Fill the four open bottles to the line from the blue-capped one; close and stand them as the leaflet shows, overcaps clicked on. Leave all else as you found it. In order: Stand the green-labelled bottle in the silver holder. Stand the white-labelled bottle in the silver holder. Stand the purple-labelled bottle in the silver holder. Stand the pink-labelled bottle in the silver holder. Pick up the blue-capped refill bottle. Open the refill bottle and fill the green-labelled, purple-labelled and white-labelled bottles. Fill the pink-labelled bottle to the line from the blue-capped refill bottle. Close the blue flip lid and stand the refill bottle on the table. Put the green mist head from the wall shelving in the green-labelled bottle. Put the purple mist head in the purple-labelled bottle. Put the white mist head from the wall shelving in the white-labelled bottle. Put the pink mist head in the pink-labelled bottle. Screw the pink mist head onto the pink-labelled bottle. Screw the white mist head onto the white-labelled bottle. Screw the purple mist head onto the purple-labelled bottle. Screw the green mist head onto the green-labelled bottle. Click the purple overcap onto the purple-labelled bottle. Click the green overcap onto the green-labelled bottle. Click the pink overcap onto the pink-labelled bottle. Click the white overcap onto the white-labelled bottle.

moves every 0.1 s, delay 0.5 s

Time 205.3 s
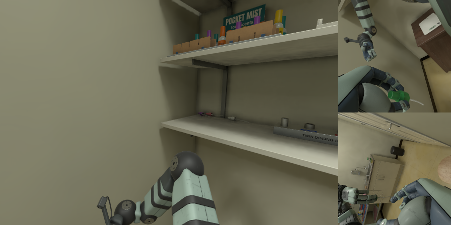C510 R451597304516469406431564467022t513515605i513563606m505537562r492533555e510553343 L442603249500600500474500403014t513475604i520449605m505449605r492464547e414550161 E430510

R494518528516511485500
R496516533518513485500
R499513535518513486500
R502508537518514487500
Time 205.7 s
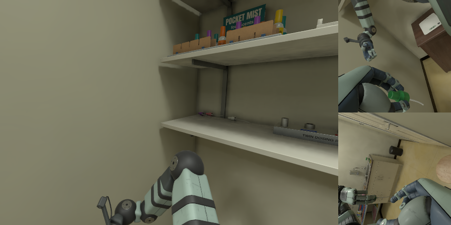C510 R451598305514471405432567469022t513515605i513563606m505537562r492533555e510552342 L442603249500600500474500403014t513475604i520449605m505449605r492464547e414550161 E430510

R505504539518514488500
R507500541519514489500
R509496544520515489500
R511490545520515490500
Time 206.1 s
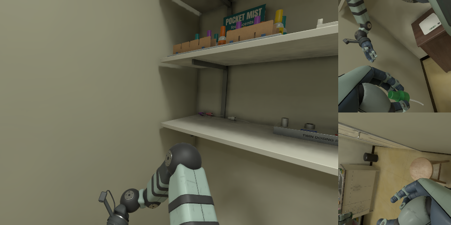C510 R447606317495491401445584496022t513515605i513563606m505537562r492533555e507544337 L442603249500600500474499403014t513475604i520449605m505449605r492464547e414550161 E430510

R513484546520515491500e485485478
R516478545520515493500e485486477
R517473544521516493500
R520467543521516494500
